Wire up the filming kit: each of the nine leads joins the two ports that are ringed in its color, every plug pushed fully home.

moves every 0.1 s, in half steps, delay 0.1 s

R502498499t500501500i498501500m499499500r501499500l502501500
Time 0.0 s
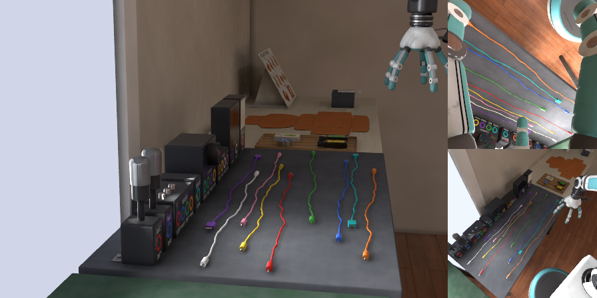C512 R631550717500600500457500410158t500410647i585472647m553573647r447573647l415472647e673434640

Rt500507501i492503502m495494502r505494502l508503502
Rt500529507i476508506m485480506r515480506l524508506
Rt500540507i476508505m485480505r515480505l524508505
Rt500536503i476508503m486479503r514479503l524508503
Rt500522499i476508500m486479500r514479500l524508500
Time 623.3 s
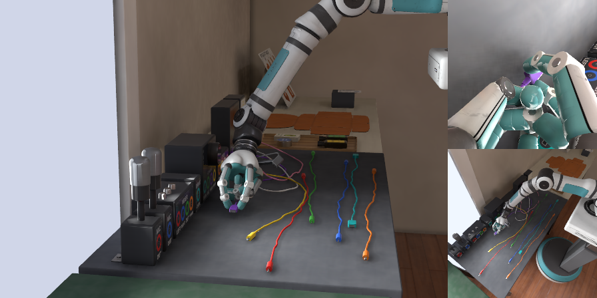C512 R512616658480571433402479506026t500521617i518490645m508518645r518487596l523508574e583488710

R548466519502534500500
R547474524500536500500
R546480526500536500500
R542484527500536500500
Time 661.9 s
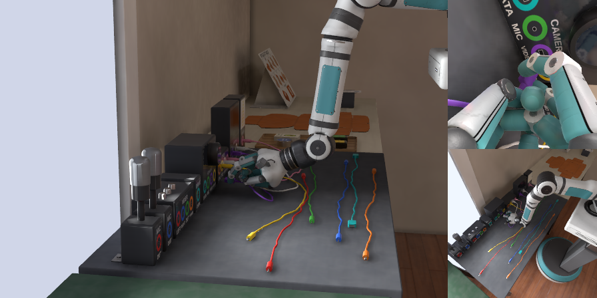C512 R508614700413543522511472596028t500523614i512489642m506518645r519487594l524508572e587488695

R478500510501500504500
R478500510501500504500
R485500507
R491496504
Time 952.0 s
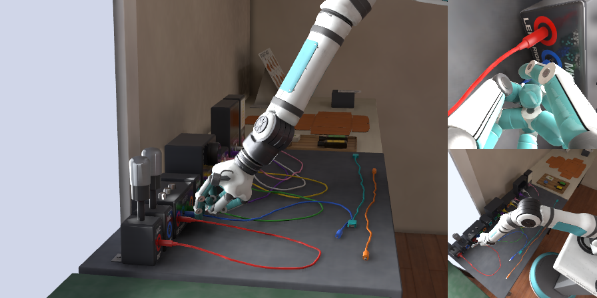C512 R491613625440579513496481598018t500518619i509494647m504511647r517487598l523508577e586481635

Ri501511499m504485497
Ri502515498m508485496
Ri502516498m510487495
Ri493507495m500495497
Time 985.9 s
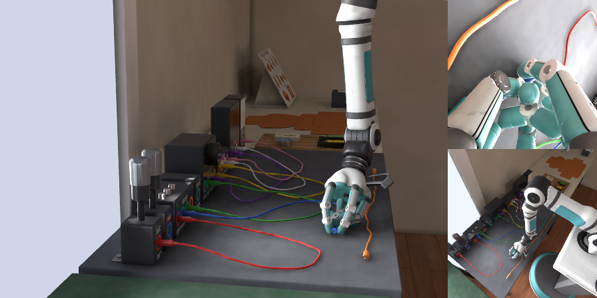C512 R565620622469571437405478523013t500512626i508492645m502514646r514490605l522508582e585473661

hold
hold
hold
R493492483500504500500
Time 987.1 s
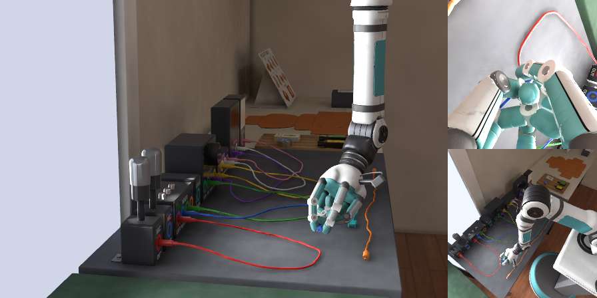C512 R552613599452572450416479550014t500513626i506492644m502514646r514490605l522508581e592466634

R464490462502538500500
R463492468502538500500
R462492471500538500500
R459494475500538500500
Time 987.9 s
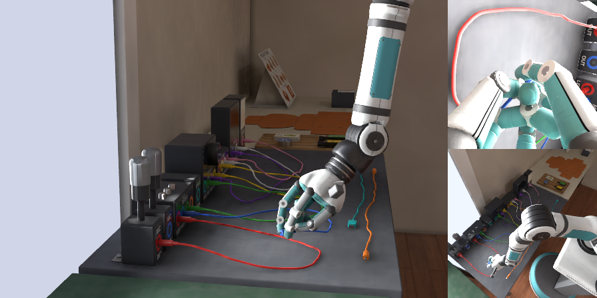C512 R533611589435574482452479585014t500513626i505492643m502514646r514490605l522508581e599467617

R435498502501536494500
R432500507501534494500
R431498511501532494500
R431500513499528494500
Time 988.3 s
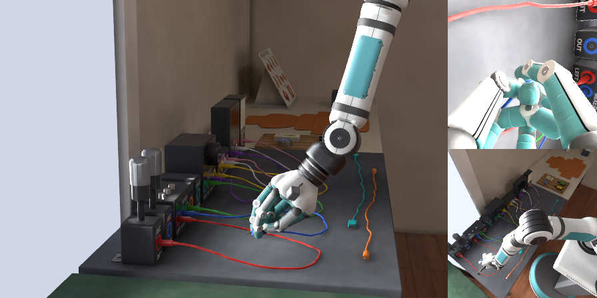C512 R519611590436577499475480595014t500513626i505492643m502514646r514490605l522508581e599471615

R430500515499524494500
R432502517499518494500
R436502516499512494500
R438500516499508494500
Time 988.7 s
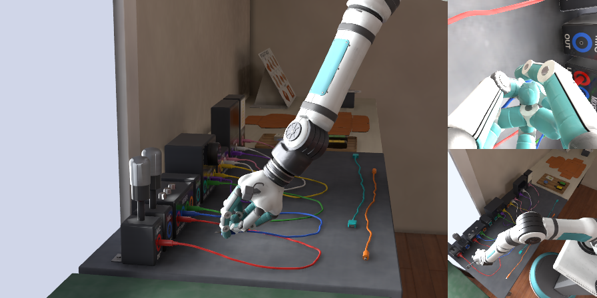C512 R503612592441580508489482598014t500513625i505492643m502514646r514489604l522508581e594479617

R440500515499506494500
R446500516499504494500
R454500515
R471498508500500498500
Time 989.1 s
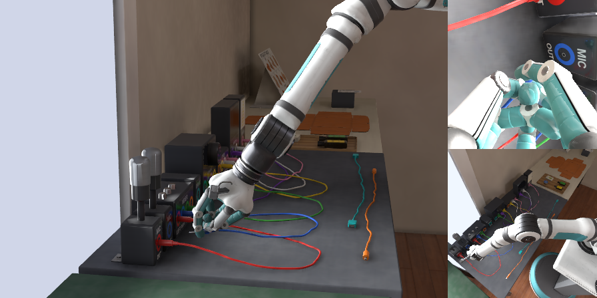C512 R490613596445583510492483598014t500513626i505492643m502514646r515489604l522508581e590487621

R489498504
hold
hold
R499498504503508504500
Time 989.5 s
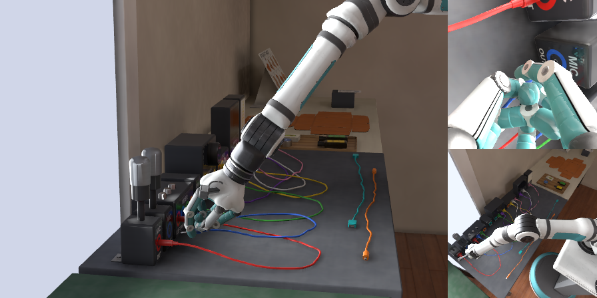C512 R487613596445583510492483598014t500513625i505492643m502514646r515489604l522508581e589491622

R494500509507518505500
R492500510507520507500
R492500510507518507500
R497498507505512503500
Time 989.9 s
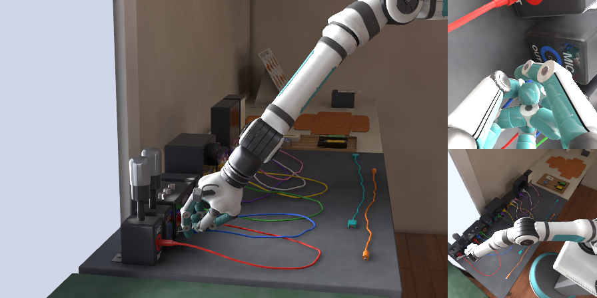C512 R485614598444580522506478597014t500513626i505492643m502514646r515489604l522508581e589496620

R501498504
hold
hold
R495496495499508506500
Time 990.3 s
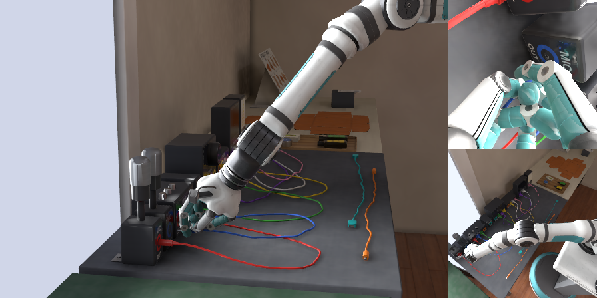C512 R485614599445580523508477597014t500513625i505492643m502514646r515489604l522508581e589497619

R490496490500516512500
R489496494
R490496502501504504500
R491496506
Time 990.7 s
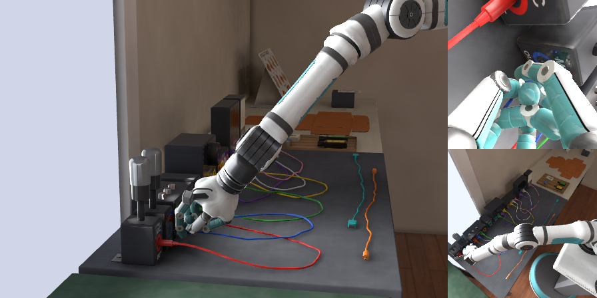C512 R482613597442577528516478596014t500513625i505492643m502514646r515489604l522508581e590502618

R494498503
R498496502
R500494500
R498494502
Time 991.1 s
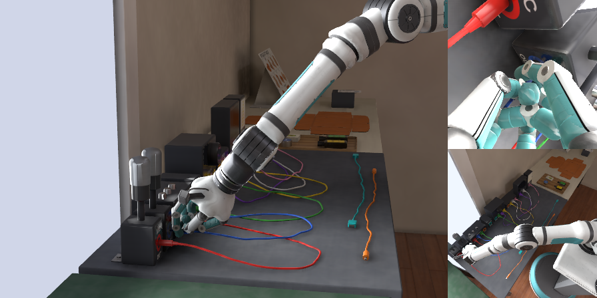C512 R481613597442577528517478596015t500513625i505492643m502514646r515489604l522508581e590504618

R499498504
R497498505
hold
R498496502
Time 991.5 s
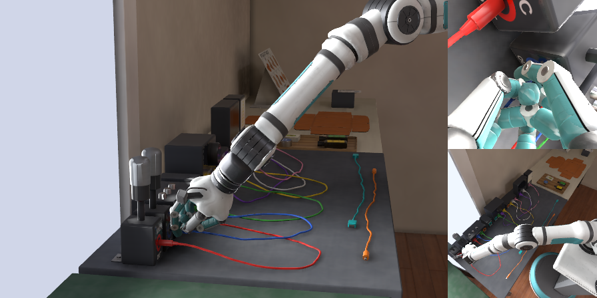C512 R480613598442577528517478596015t500513625i504492642m501514645r515489604l522508580e590505619

hold
hold
hold
R498496502
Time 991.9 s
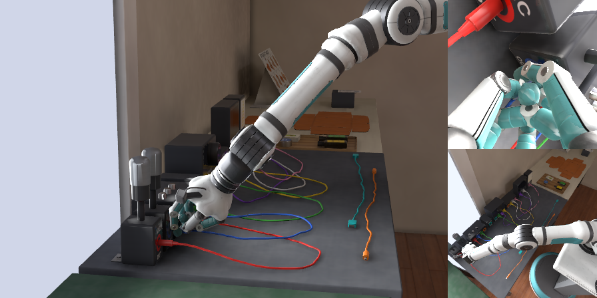C512 R480613598442577528517478596015t500514625i503492642m501515645r515489604l522508580e590505619

R494496503
R494496503
hold
hold
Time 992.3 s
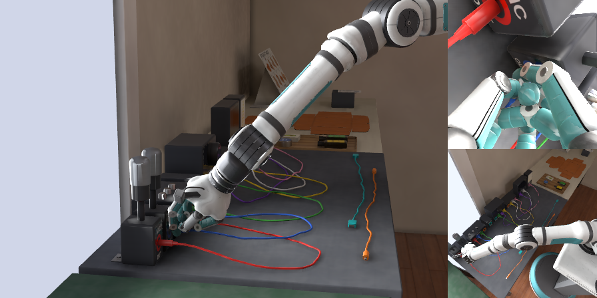C512 R479613598442577528517478596015t500513625i502493641m500515645r515489603l522508580e590506619

R500498500
R500498498
R497496496
hold
R498496498
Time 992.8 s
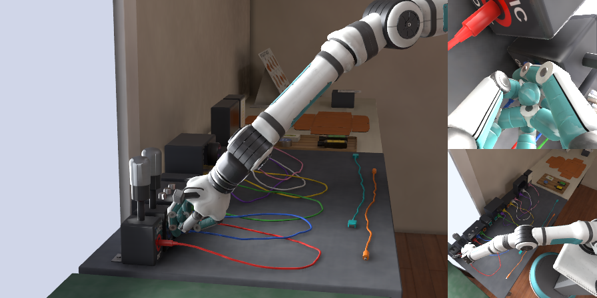C512 R478613598442577528517477596015t500514625i502493641m500515645r515489603l522508580e590507619

hold
hold
R500496500
hold
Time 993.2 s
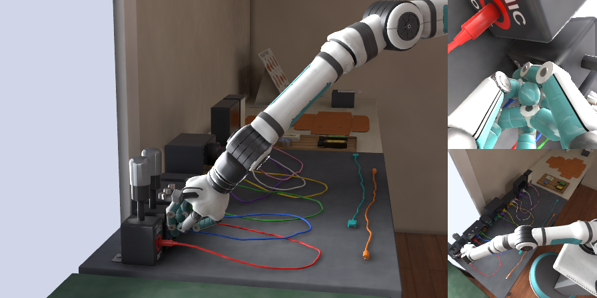C512 R478613598442577528517477596016t500514625i502493641m499515645r515489603l522508580e590508619

hold
R504496499
R506496501
hold
hold
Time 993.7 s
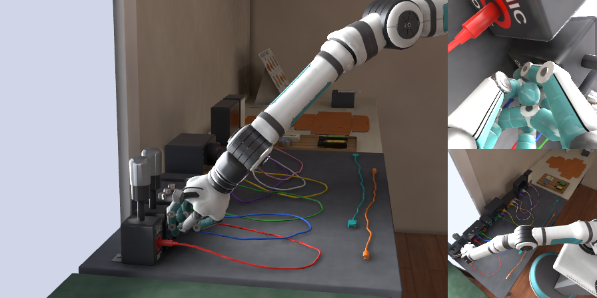C512 R478613598442577528517478596016t500514624i503493642m500515645r515489603l522508580e590507619

hold
hold
R504496499
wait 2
R504498501
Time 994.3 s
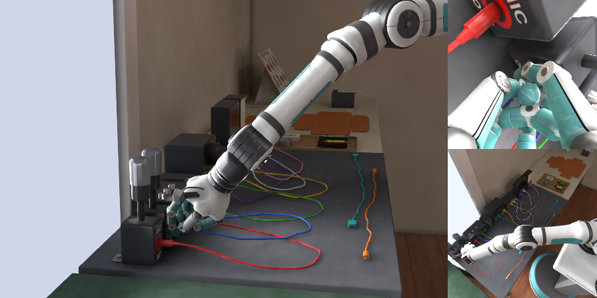C512 R478613597442577528517478596016t500514624i503493642m500515645r515489603l522508580e590507619

hold
hold
Rt500514476i506499503m506501500
Ri510497500m506508500r497494490
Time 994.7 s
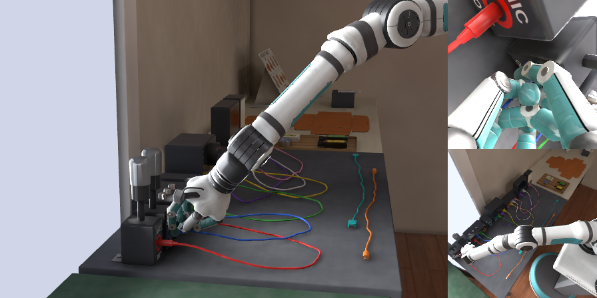C512 R478613597442577528517478596016t500514625i504493642m500515645r515489603l522508580e590507619

Ri510497500m506508499
Ri510497500m505509499
Rt500514477i510497500m504508500
Ri510497499m502503500
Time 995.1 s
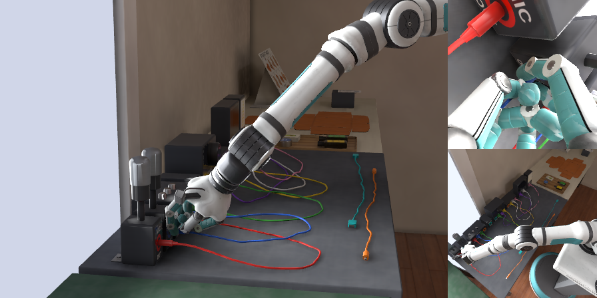C512 R479613597442577528516478596023t500514624i509491640m507524644r515489603l522508580e590506618

Ri512497501m500500501
Rt500514476i516496506
Ri521495509
Ri521495509
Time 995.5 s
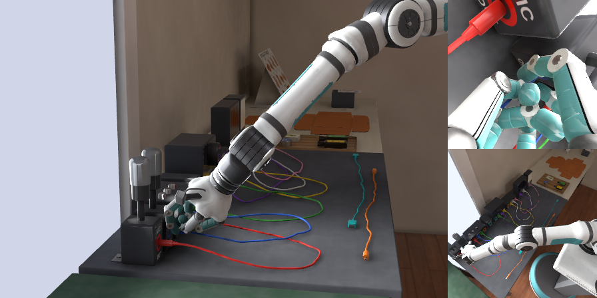C512 R479614597442577528516477596024t500514625i511490637m508526645r515489603l522508580e590506618

Ri521496509
Rt500514478i522496509
R494492503500500500500
R501494504498494500500t500514477i522495508
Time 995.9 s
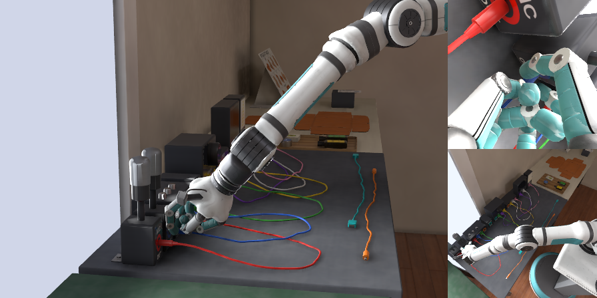C512 R480614597442576528516477596024t500514624i514490640m508525645r515489603l522508580e590506618

R507496503496486501500i522494508
R511498504496482501500t500514475i521492507
R513498504496484501500i522491506
R509498504498490500500i516492504
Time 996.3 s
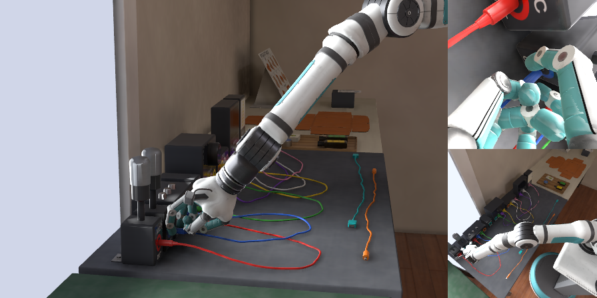C512 R481614597439576521507479597024t500514625i525486645m508525645r515489603l522508579e589500619

Rt500513478i505497502
Ri500499501
hold
R502498502t500513477i501500501
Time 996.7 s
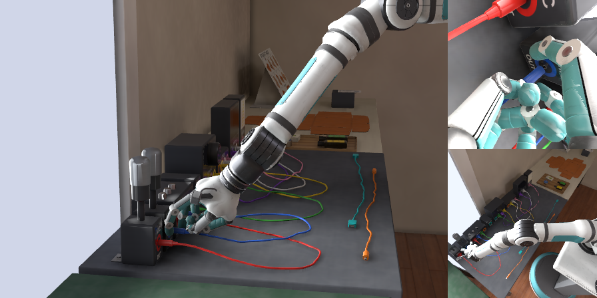C512 R482614597438576518503480598024t500515624i533481648m508525645r515488602l522508579e589498620

R511498502498496498500t500514476i502499501
R518498501497490496500i503499501
R523498502499488496500i502499500m503498500
R523498502499488496500t500513478m504496501
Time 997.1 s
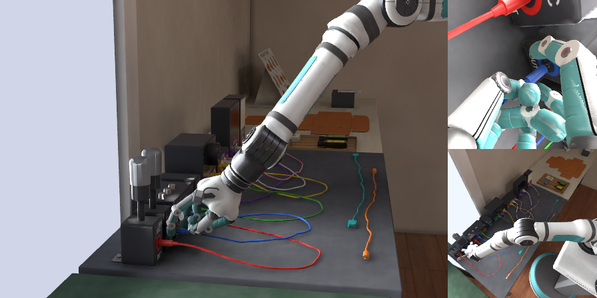C512 R484614597438577515499481598024t500515624i534481649m508525645r515488602l522508579e589495620

Rm505496501
R506498501500498498500
Rt500513477m502498501
Rt500513476m501499500
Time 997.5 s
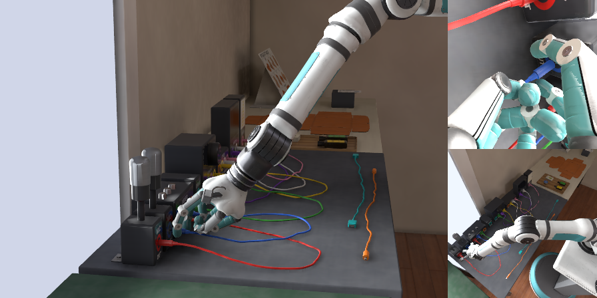C512 R486615597439579511493481598023t500515624i535480649m513521646r515488602l522508579e589492621

R503496504i500508500m495491500
Ri493511502m495491500
Ri492509502m495491500
Ri491505501m495491499
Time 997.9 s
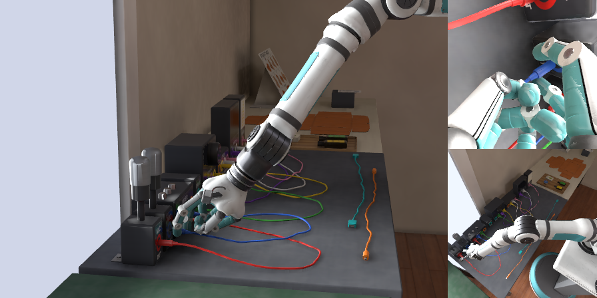C512 R486615597440579511493481598019t500514623i535486649m511516647r516488602l522508579e589492621

Ri489504500m495491499
Ri488504498m496490498
Ri486505497m495490497
Ri486505496m497491496
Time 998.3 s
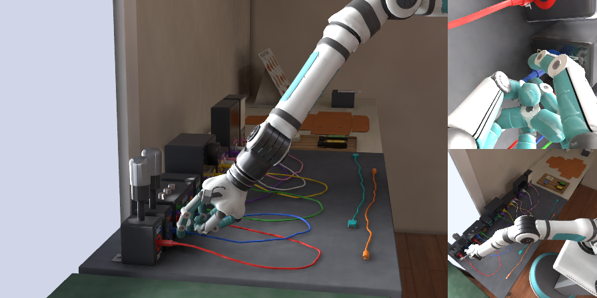C512 R486615597440579511493481598013t500514624i523492651m505508648r516488602l522508579e589492621

Ri486507495m498492495
Ri485509494m502496497
Rm507501500
Ri491507495m509504500
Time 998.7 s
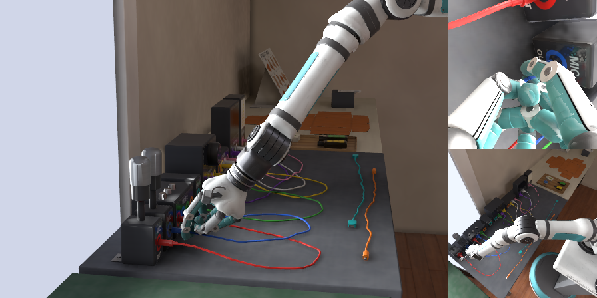C512 R486615597440579511493481598012t500515623i513494649m504506646r516488601l523508579e589492621

Rm510504501
hold
hold
R500496502
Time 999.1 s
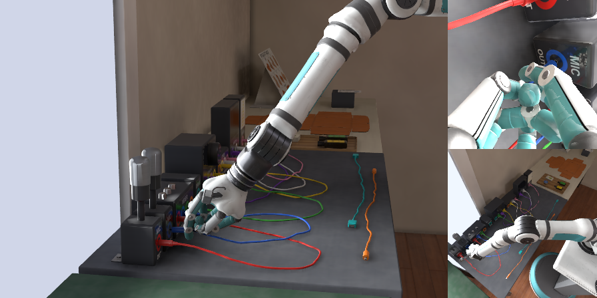C512 R487615597440579511493481598016t500515623i507497646m508511646r516488601l523508579e589492621

hold
hold
R498494502
R494492503
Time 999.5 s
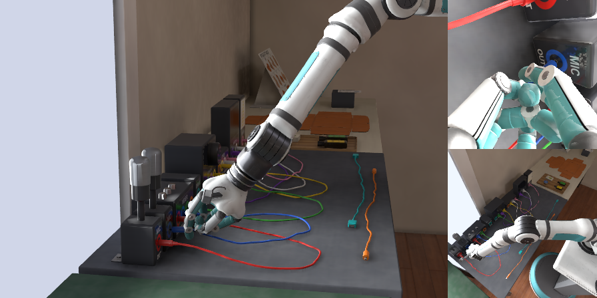C512 R487615597440579511493481598017t500515623i507497646m508512646r516488601l523508579e589492621

R495492505t500513477m497495501
R493492505m495491499
R492492501m496490499
R494494499m499489498
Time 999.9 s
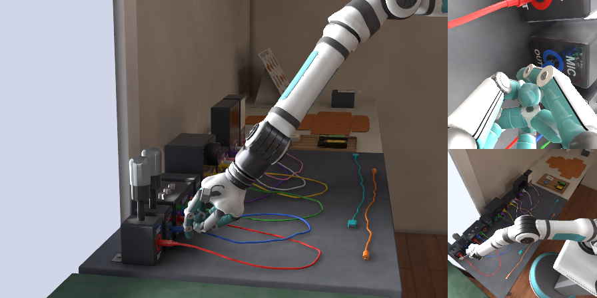C512 R486614597440579511493481598014t500515623i504496644m504510647r516488601l523508579e589492621

R494496501t500513478m503489498
Rm507490497
R494494503t500513477m513493498
Rm519498500
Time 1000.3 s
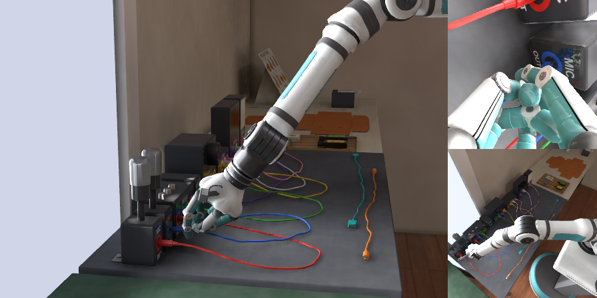C512 R485614597440579511493481598012t500515623i503495644m502507647r516488601l523508578e589493622

Rm519499500
R494492501m520499500
Rm521500502
Rt500513478m521501505
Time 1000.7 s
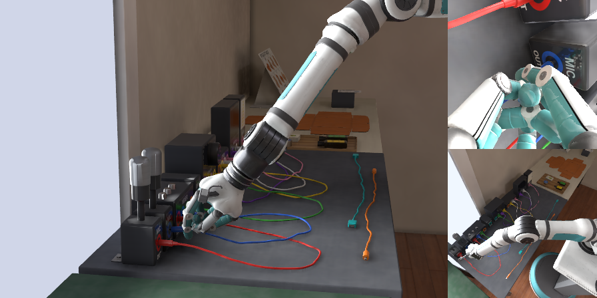C512 R485614597440579511493481598014t500515622i503496644m505508644r516488601l523508578e589493622

Rm518497505
R491492504m515492502
R489492504m513490501
R487494505m513490501
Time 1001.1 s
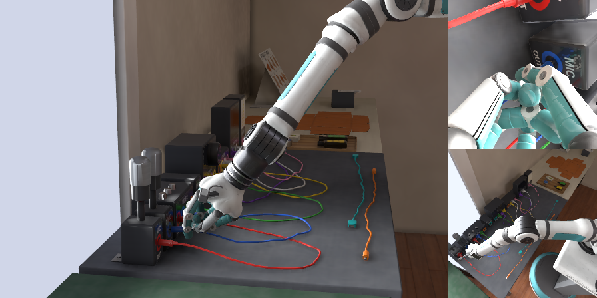C512 R485614598440579512494481598012t500515623i503494644m504507644r516488601l523508578e589493622

R487494505
R485494505
R486492503
hold
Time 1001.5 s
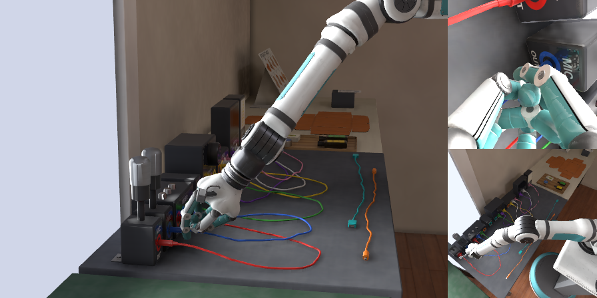C512 R484615598440579512493481598011t500515623i502493644m503504645r516488601l523508578e588494622

R490490500
hold
hold
R496492501
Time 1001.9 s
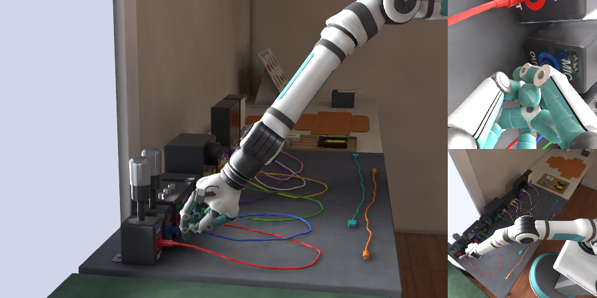C512 R483615598440579512494481598011t500515623i502493644m502504645r516488601l523508578e588495622

R500492500
R504492499
R508492499
R506492499
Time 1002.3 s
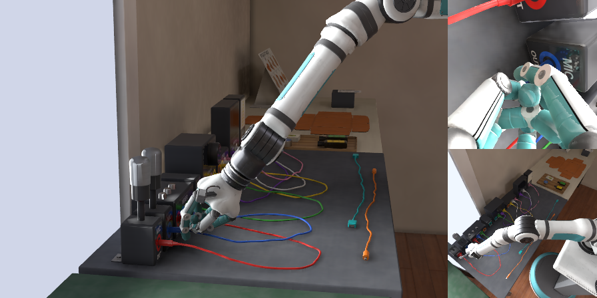C512 R484615598440579511494481598012t500515623i504493645m505505646r516488601l523508578e589493622

hold
hold
Ri510497501m506508501
hold
Ri510496501m506508501
